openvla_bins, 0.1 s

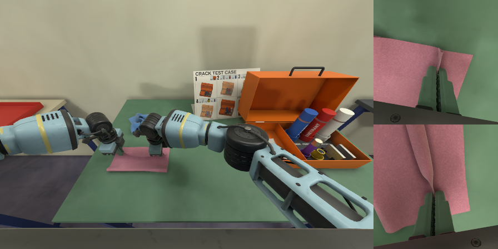R -130 141 611, -2 66 75, 0 -75 66, 2. L -327 139 616, -1 67 74, 1 -74 67, 2. Base. Head 0 44. Camera 549, 0 -72 -70

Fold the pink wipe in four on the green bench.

129 128 130 128 129 127 0 129 128 130 128 128 128 0 128 128 128 128 128
